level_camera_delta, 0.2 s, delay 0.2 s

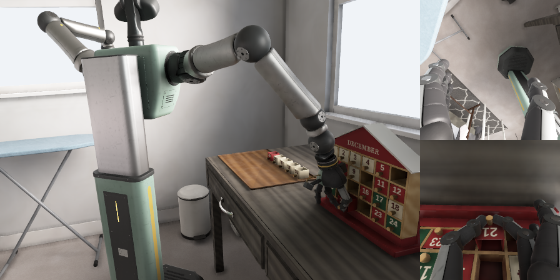R 398 456 861, 31 95 4, -31 6 95, 7, tips 0 -14 145, 23 78 145, 0 11 146, -23 77 145. L -558 106 1668, 0 100 0, 91 0 -40, 126, tips 0 76 145, 23 -74 147, 0 -74 147, -23 -74 147. Base. Camera 1303, -1 24 97, 100 5 0

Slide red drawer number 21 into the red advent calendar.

R504496505499505505493t500510496i500500500m500485494r500501500 L501500500500500500500 B500500500
